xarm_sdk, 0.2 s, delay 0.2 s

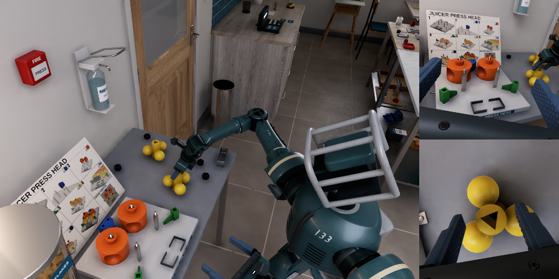R 368 -545 103, 30 -31 -90, -67 -74 3, 61. L 400 -3 301, 48 -87 -7, -87 -48 -7, 110. Base. Camera 630 425 1078, -30 -72 -62, -93 36 4
right.set_servo_cartesian([368.1, -544.6, 103.3, 178.3, -25.2, -41.6])
right.set_gripper_position(469)
left.set_servo_cartesian([400.0, -3.0, 301.4, -133.6, -84.2, -107.5])
left.set_gripper_position(850)
base.move(0.0, 0.0, 0.0)

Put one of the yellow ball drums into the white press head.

right.set_servo_cartesian([367.8, -544.7, 76.9, 178.3, -25.3, -41.6])
base.move(0.0, -0.2, 0.0)
